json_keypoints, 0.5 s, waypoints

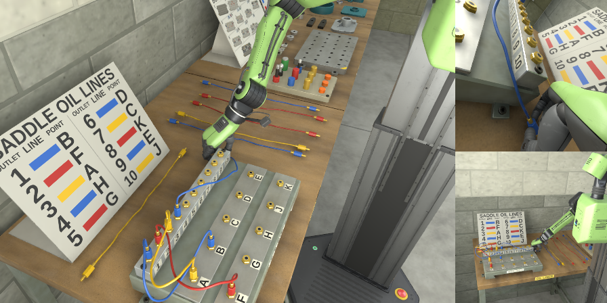R 249 -481 6, -9 -12 -99, 92 -40 -3, 4, tips 18 32 107, 18 58 108, 6 43 74, -10 40 66. Base. Camera 889 -33 706, -64 -41 -65, -56 83 3
{"arm": {"points": [259.2, -467.2, 124.3, 237.9, -476.3, 5.9, 259.8, -485.8, 5.1], "thumb": [17.6, 32.0, 106.7], "index": [18.2, 58.5, 108.5], "middle": [6.5, 43.2, 74.5], "ring": [-10.0, 40.1, 66.0]}, "base": [0.0, 0.0, 0.000]}

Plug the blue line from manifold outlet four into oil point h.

{"arm": {"points": [261.2, -464.4, 156.1, 237.1, -475.5, 38.6, 254.9, -484.5, 37.5], "thumb": [18.0, 39.0, 103.9], "index": [19.5, 51.0, 104.9], "middle": [6.5, 43.3, 69.2], "ring": [-10.0, 40.2, 60.8]}, "base": [0.1, 0.0, 0.001]}
